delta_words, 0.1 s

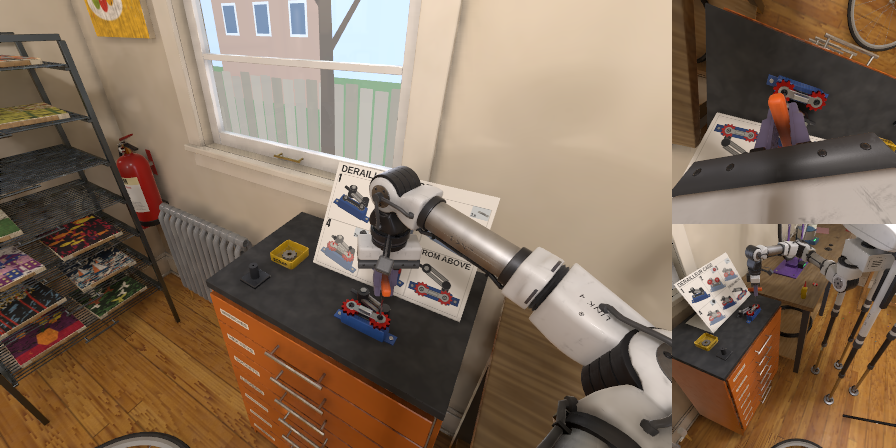R 96 449 451, 0 100 1, -100 0 1, 15. Base. Head -8 33. Camera 595, 0 55 84, 100 0 0

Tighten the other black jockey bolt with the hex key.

R left 1 down 1 cw 31 close 15 B500500500
